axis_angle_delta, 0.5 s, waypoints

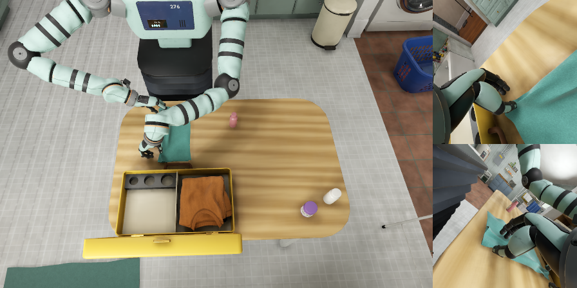R 313 -61 28, 0 33 -94, 16 93 33, 27, tips 13 20 105, 18 59 105, 3 59 105. L 502 -63 28, 0 30 -95, -16 94 29, 25, tips 12 -21 104, 18 -58 105, 4 -58 105. Base. Camera 960 151 981, -46 1 -89, 2 100 1

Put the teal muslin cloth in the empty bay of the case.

right position: 0.0 -0.3 2.9; rotation: -1.00 -0.03 0.00 8.0; gripper: 4.0; thumb: 0.0 -0.5 0.0; index: 0.0 0.5 0.0; middle: 0.0 0.5 0.0
left position: -0.1 0.0 3.0; rotation: -1.00 -0.02 0.06 7.8; gripper: 4.1; thumb: 0.0 0.6 0.0; index: 0.0 -0.6 0.0; middle: 0.0 -0.7 0.0
base: 0.0 -0.1 0.0
